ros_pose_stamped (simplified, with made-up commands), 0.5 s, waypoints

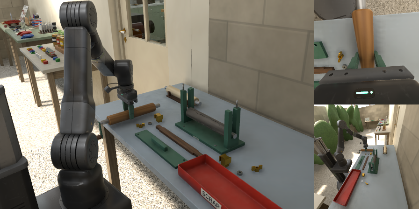R 448 260 33, 0 0 -100, 15 99 0, 43. Base. Camera -256 -797 619, 59 71 -40, 75 -66 -6
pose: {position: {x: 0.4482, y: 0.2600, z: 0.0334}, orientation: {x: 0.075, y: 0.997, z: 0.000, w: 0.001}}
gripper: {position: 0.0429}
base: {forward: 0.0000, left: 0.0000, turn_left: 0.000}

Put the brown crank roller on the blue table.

pose: {position: {x: 0.4497, y: 0.2587, z: 0.0234}, orientation: {x: 0.074, y: 0.997, z: 0.001, w: 0.001}}
gripper: {position: 0.0329}
base: {forward: 0.0000, left: -0.0003, turn_left: 0.000}
